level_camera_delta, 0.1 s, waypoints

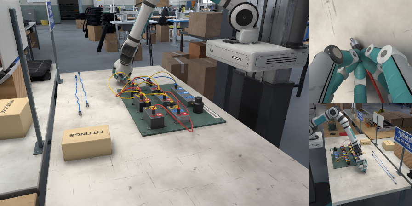R -201 410 1348, -31 77 56, 37 64 -67, 5, tips 0 -10 146, 10 -3 146, 7 8 146, -7 8 146, -10 -4 146. Base. Camera 437, 0 39 92, 100 0 0

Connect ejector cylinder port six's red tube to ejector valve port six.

R501483499499501500495t500509495i486504491m491488491r509488491l515505491 B499500500
